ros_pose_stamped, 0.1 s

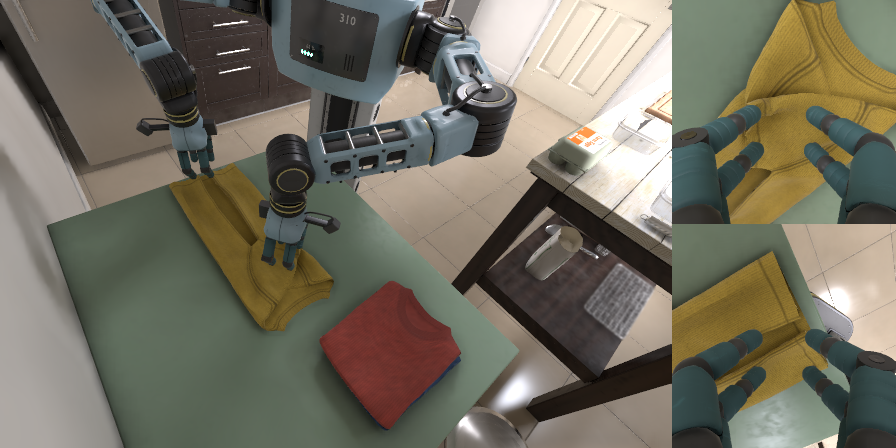R 399 -170 70, -14 0 -99, -84 -53 12, 34, tips 19 -25 131, 19 25 131, -19 25 131, -19 -24 131. L 516 102 57, 0 0 -100, 99 14 0, 36, tips 18 26 131, 19 -27 131, -19 -26 131, -19 27 131. Base. Camera 857 259 596, -64 -13 -76, -36 92 14
right_pose: {position: {x: 0.3994, y: -0.1705, z: 0.0698}, orientation: {x: 0.873, y: -0.482, z: -0.064, w: 0.034}}
right_gripper: {position: 0.0343}
right_thumb: {thumb_x: 0.0187, thumb_y: -0.0251, thumb_z: 0.1309}
right_index: {index_x: 0.0186, index_y: 0.0253, index_z: 0.1314}
right_middle: {middle_x: -0.0186, middle_y: 0.0246, middle_z: 0.1311}
right_ring: {ring_x: -0.0186, ring_y: -0.0245, ring_z: 0.1309}
left_pose: {position: {x: 0.5164, y: 0.1018, z: 0.0569}, orientation: {x: -0.654, y: -0.757, z: 0.001, w: 0.001}}
left_gripper: {position: 0.0361}
left_thumb: {thumb_x: 0.0182, thumb_y: 0.0257, thumb_z: 0.1313}
left_index: {index_x: 0.0186, index_y: -0.0266, index_z: 0.1309}
left_middle: {middle_x: -0.0186, middle_y: -0.0261, middle_z: 0.1311}
left_ring: {ring_x: -0.0186, ring_y: 0.0266, ring_z: 0.1308}
base: {forward: 0.0000, left: 0.0000, turn_left: 0.000}

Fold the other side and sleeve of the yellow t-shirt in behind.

right_pose: {position: {x: 0.4131, y: -0.1817, z: 0.0647}, orientation: {x: 0.912, y: -0.406, z: -0.053, w: 0.022}}
right_gripper: {position: 0.0344}
right_thumb: {thumb_x: 0.0188, thumb_y: -0.0246, thumb_z: 0.1305}
right_index: {index_x: 0.0186, index_y: 0.0255, index_z: 0.1311}
right_middle: {middle_x: -0.0186, middle_y: 0.0252, middle_z: 0.1311}
right_ring: {ring_x: -0.0186, ring_y: -0.0248, ring_z: 0.1309}
left_pose: {position: {x: 0.5151, y: 0.1015, z: 0.0433}, orientation: {x: -0.653, y: -0.757, z: 0.000, w: -0.001}}
left_gripper: {position: 0.0357}
left_thumb: {thumb_x: 0.0182, thumb_y: 0.0256, thumb_z: 0.1313}
left_index: {index_x: 0.0186, index_y: -0.0270, index_z: 0.1310}
left_middle: {middle_x: -0.0186, middle_y: -0.0255, middle_z: 0.1306}
left_ring: {ring_x: -0.0186, ring_y: 0.0270, ring_z: 0.1309}
base: {forward: 0.0001, left: -0.0001, turn_left: 0.000}
